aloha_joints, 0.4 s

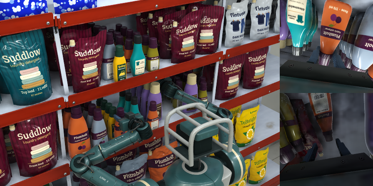R joints 99 43 -77 79 23 -53 62, 726 -303 1193, 98 -18 -5, 18 98 0, 61. L joints 99 27 -64 126 29 -106 73, 479 70 1188, 99 -3 -14, 3 100 0, 40. Torso joints 283. Base. Camera -830 854 2121, 73 -50 -47, -56 -83 0
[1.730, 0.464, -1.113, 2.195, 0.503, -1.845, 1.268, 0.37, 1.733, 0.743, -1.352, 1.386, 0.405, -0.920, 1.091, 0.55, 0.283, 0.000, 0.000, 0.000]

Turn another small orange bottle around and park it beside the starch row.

[1.684, 0.473, -1.153, 2.236, 0.448, -1.845, 1.301, 0.28, 1.738, 0.600, -1.374, 1.106, 0.415, -0.781, 1.048, 0.55, 0.285, 0.000, 0.000, 0.000]
